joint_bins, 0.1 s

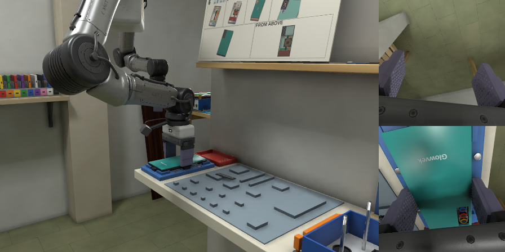R joints -19 43 -36 120 20 -77 17, 191 -254 33, 0 2 -100, -50 87 1, 75. L joints -19 52 -45 138 17 -86 62, 140 235 114, 0 0 -100, 0 100 0, 94. Torso joints 526. Base. Camera 122 -1128 314, 11 97 -21, 99 -11 1

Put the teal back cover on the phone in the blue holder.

128 129 129 131 129 126 129 245 128 128 128 128 128 128 128 255 128 128 128 128
